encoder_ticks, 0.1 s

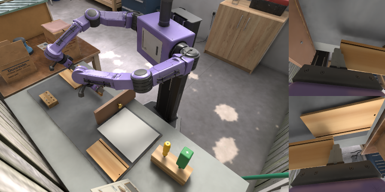R joints 99 32 59 62 -23 -123 -128, 538 -304 858, -45 -13 -88, 25 -97 2, 0. L joints 90 8 76 66 88 107 35, 468 -25 855, -45 -10 -89, 24 -97 -1, 0. Torso joints 697. Base. Camera 677 723 1624, -39 -55 -74, -84 55 4
3178,2415,2716,2748,1782,647,588,0,3076,2137,2918,2799,3050,3261,2442,0,697,0,0,2048

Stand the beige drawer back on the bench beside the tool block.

3162,2356,2662,2684,1935,521,648,0,3039,2127,2922,2753,3102,3323,2381,0,697,0,0,2048
